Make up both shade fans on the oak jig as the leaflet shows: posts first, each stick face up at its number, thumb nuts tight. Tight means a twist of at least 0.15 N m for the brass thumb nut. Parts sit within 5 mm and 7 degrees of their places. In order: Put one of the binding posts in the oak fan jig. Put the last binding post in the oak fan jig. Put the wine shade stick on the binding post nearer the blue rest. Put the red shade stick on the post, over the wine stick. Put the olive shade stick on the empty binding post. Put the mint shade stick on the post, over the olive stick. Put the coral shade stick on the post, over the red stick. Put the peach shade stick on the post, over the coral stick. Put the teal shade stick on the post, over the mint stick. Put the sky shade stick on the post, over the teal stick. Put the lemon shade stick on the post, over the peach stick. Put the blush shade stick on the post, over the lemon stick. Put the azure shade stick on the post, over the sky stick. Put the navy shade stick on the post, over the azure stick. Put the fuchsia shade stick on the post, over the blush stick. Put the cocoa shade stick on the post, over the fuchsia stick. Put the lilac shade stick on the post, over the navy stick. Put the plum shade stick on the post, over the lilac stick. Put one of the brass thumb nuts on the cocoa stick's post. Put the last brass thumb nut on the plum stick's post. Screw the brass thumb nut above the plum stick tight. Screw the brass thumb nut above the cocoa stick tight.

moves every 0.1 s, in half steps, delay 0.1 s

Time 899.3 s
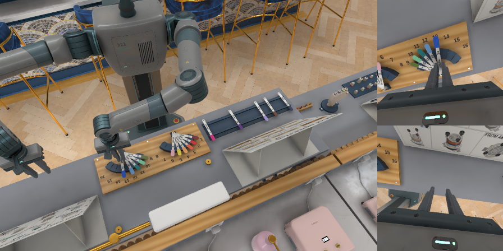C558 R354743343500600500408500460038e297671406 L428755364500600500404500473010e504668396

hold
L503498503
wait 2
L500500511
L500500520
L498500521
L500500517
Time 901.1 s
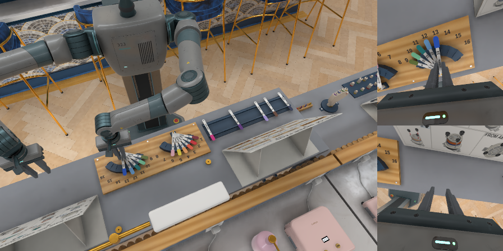C558 R354743343500600500408500460038e297671406 L427757368500600500404500473010e505669396

L501520501e493510498
L503518503499500501510
L503510503497500500507
L501504504
hold
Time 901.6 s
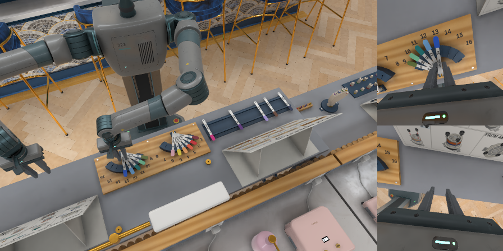C558 R354743343500600500408500460038e297672406 L428761367500600500404500473017e505670396

L500496503500500500500
L503480503
L511462506
L537450517
L565452532
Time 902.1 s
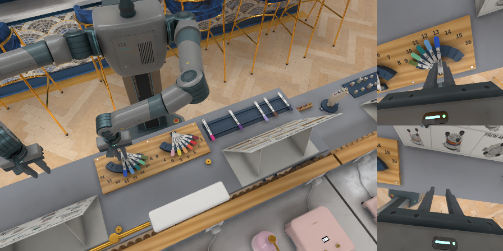C558 R354743343500600500408500460038e297672406 L428758368500600500404500473017e505669396

L598466547
L621482555e616476527
L631492560e623478534
L635496561501498499500e627482541
L635498564e628488548
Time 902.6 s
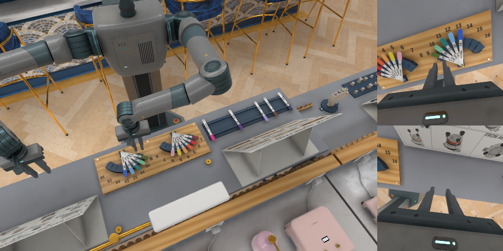C558 R354743343500600500408500460038e297671406 L449752377500600499404499473017e525662401

L638498564501496499500e627494555
L638500564e626494564
L638500564503496500500e626498572
L636500565e626500581
L636498565501496499500e622502588
